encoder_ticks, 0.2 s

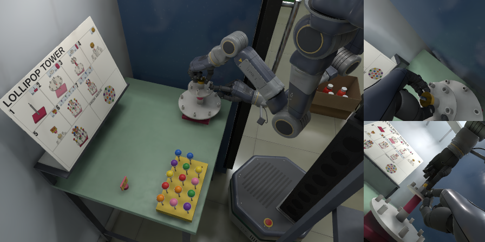R joints -66 7 -11 59 67 54 -64, 363 194 899, 78 32 -55, 44 35 83, 0, tips 33 78 95, 29 108 122, 6 40 64, -10 37 59, -22 38 55. L joints -6 -1 10 119 -9 -83 13, 420 252 982, 0 0 -100, -94 -34 0, 22, tips 17 -27 124, 24 -65 126, 6 -64 125, -10 -40 63, -21 -39 58. Torso joints 707. Base. Camera -102 799 1652, 48 -41 -78, -66 -75 -1
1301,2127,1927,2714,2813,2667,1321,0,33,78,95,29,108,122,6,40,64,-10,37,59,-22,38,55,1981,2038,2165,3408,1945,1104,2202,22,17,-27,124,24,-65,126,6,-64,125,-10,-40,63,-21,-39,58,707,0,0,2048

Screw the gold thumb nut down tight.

1302,2123,1929,2709,2823,2654,1311,0,33,78,95,27,84,126,6,41,64,-10,37,59,-22,38,55,2047,2062,2228,3388,2177,1087,1853,7,18,-60,112,21,-47,120,6,-50,118,-10,-40,60,-20,-40,56,707,0,0,2048
